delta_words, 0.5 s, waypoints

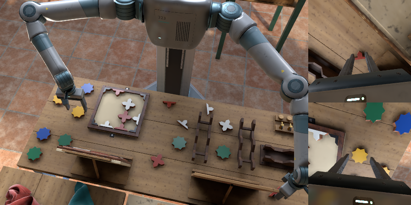R -423 1377 825, 0 100 0, -99 0 12, 84. L 564 1378 371, 0 100 0, -80 0 -59, 42. Base. Camera 1429, -1 85 53, 100 1 0

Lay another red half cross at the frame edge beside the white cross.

R right 0 L down 30 B500500500
